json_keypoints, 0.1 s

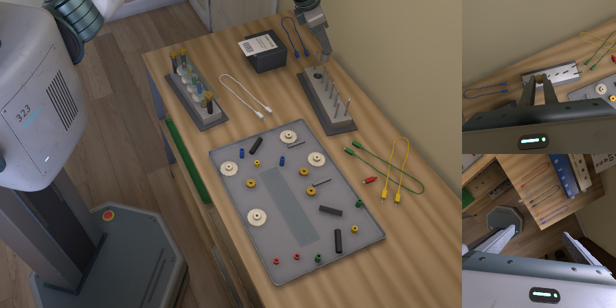R 332 -501 1228, 0 0 -100, 0 -100 0, 128. L 638 573 970, 39 16 -91, 39 -92 1, 18. Base. Camera 644 -458 1789, -17 57 -80, 97 26 -2
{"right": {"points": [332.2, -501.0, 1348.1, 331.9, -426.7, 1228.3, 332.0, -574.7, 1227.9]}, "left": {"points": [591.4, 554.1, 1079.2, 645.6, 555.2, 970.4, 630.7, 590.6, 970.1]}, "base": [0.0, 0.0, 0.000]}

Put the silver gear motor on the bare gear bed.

{"right": {"points": [332.2, -501.0, 1348.1, 332.0, -426.8, 1228.2, 332.1, -574.8, 1227.9]}, "left": {"points": [583.8, 580.6, 1055.0, 632.9, 596.2, 946.0, 623.0, 614.1, 946.1]}, "base": [-0.1, 0.0, 0.000]}
